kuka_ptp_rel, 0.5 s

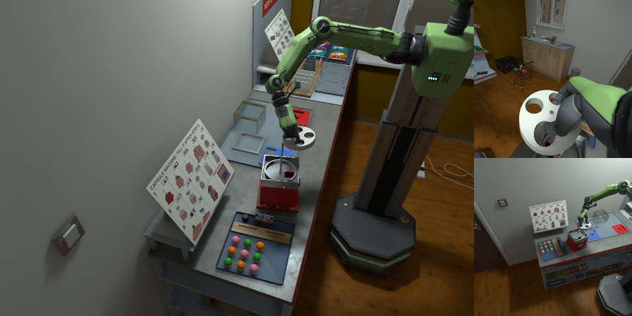R joints -42 111 71 52 115, 468 -472 367, -10 42 -90, 95 30 3, 23, tips 16 22 124, 15 74 125, 6 45 63, -10 43 55. Torso joints 860. Base. Camera 1530 -308 1210, -69 -28 -67, -36 93 -2

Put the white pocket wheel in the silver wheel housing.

PTP_REL {A1 -1.85, A2 -1.02, A3 -4.61, A4 -3.64, A5 -3.24}
GRIP(7.7)
